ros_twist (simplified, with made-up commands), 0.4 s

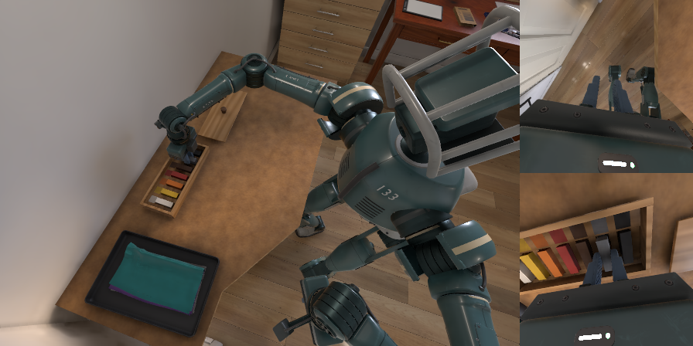R 546 -350 38, 0 0 -100, -61 -79 1, 17. L 360 222 181, 0 0 -100, -18 -98 0, 24. Base. Camera 491 174 808, -20 -44 -88, -94 33 5

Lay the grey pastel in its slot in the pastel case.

right_twist: {linear: {x: 0.001, y: -0.001, z: -0.012}, angular: {x: 0.00, y: 0.00, z: 0.00}}
right_gripper: {position: 0.015}
left_twist: {linear: {x: 0.000, y: 0.000, z: 0.000}, angular: {x: 0.00, y: 0.00, z: 0.00}}
left_gripper: {position: 0.024}
cmd_vel: {linear: {x: 0.000, y: 0.000}, angular: {z: 0.000}}
